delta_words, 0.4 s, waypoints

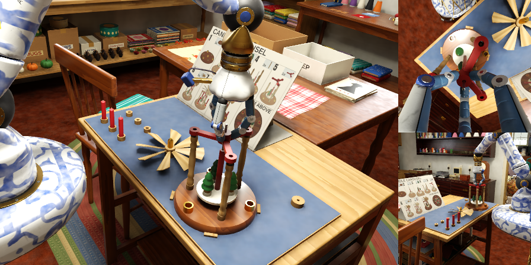R 90 391 646, -1 100 -2, 48 2 88, 21, tips 0 -20 145, 16 9 145, -16 9 145. Base. Camera 606, 4 52 85, 100 -9 0

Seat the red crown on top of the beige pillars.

R down 9 close 15t500519490i477487485m523487486 B500500500
